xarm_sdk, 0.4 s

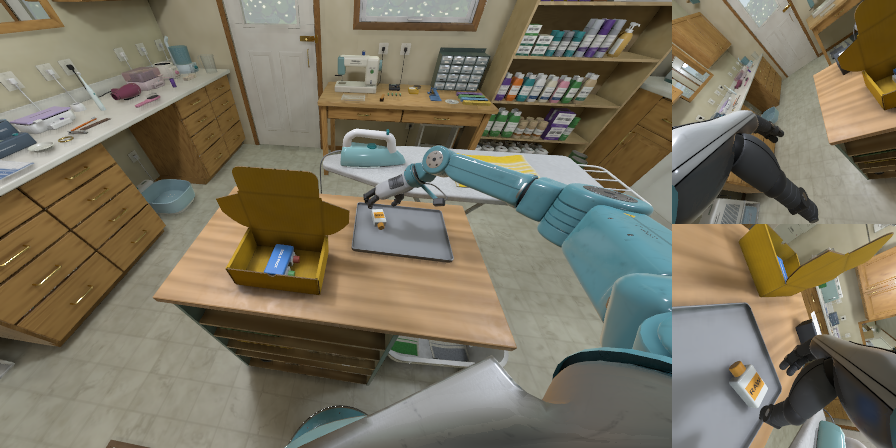R 592 -354 82, 39 -12 -91, 29 96 -1, 60, tips 15 9 124, 21 84 126, 4 84 125. L 409 387 286, 0 0 -100, -100 0 0, 96, tips 15 12 123, 21 -106 124, 4 -106 125. Base. Head -20 46. Camera 130 -27 555, 65 -24 -72, -34 -94 0
right.set_servo_cartesian([592.1, -354.2, 81.9, -179.7, 23.8, 163.5])
right.set_gripper_position(531)
right.move_thumb(15.2, 9.3, 124.4)
right.move_index(20.9, 84.2, 125.8)
right.move_middle(4.3, 84.4, 125.1)
left.set_servo_cartesian([409.0, 387.1, 285.8, 179.9, -0.1, -90.0])
left.set_gripper_position(850)
left.move_thumb(15.1, 12.0, 123.1)
left.move_index(21.2, -105.6, 124.2)
left.move_middle(4.1, -106.2, 125.3)
base.move(0.0, 0.0, 0.0)
head.move(-20.0, 46.0)

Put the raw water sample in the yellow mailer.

right.set_servo_cartesian([592.8, -352.3, 43.7, -179.7, 23.8, 164.4])
right.set_gripper_position(522)
right.move_thumb(15.2, 11.0, 124.4)
right.move_index(21.0, 84.5, 125.8)
right.move_middle(4.3, 83.0, 125.1)
left.set_servo_cartesian([409.1, 387.1, 285.8, 179.9, -0.1, -90.0])
base.move(0.1, 0.1, 0.0)
